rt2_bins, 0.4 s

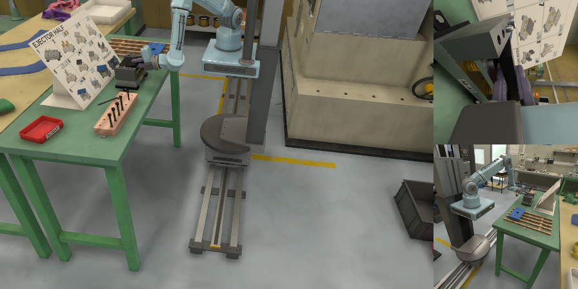R 449 474 914, 98 1 -22, 22 0 98, 15. Base. Camera -100 1825 1597, 8 -77 -63, -99 -14 4

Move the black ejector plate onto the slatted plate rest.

0 127 128 132 128 115 129 254 128 128 128
